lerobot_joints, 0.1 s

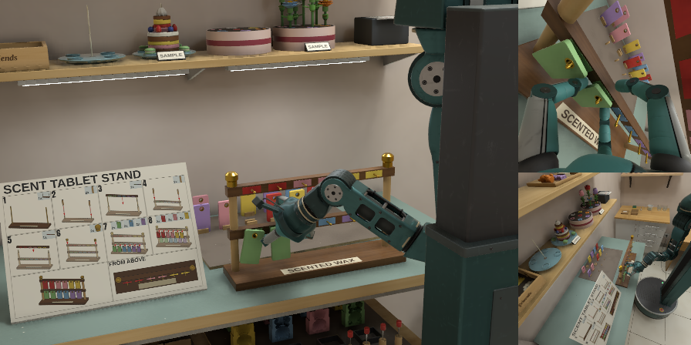R joints -48 -14 135 -1 -72 90, 392 203 120, 87 -1 -49, 24 -87 44, 51, tips 0 -38 153, 24 14 150, -32 19 153. Torso joints 643. Base. Camera -935 697 667, 91 -31 -28, -33 -94 -3
{"j1.pos": -48.4, "j2.pos": -14.4, "j3.pos": 135.3, "j4.pos": -1.2, "j5.pos": -71.6, "j6.pos": 89.8, "grip.pos": 35, "thumb_x.pos": 0.0, "thumb_y.pos": -37.6, "thumb_z.pos": 152.7, "index_x.pos": 23.6, "index_y.pos": 13.6, "index_z.pos": 150.0, "middle_x.pos": -32.1, "middle_y.pos": 18.5, "middle_z.pos": 152.6, "t1.pos": 643.3, "forward.pos": 0.0, "left.pos": 0.0, "turn_left.pos": 0.0}

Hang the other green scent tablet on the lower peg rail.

{"j1.pos": -50.5, "j2.pos": -15.0, "j3.pos": 137.2, "j4.pos": -2.8, "j5.pos": -72.9, "j6.pos": 91.6, "grip.pos": 35, "thumb_x.pos": 0.0, "thumb_y.pos": -38.4, "thumb_z.pos": 152.6, "index_x.pos": 23.7, "index_y.pos": 14.0, "index_z.pos": 149.9, "middle_x.pos": -31.1, "middle_y.pos": 18.5, "middle_z.pos": 152.6, "t1.pos": 643.4, "forward.pos": 0.0, "left.pos": 0.0, "turn_left.pos": 0.0}
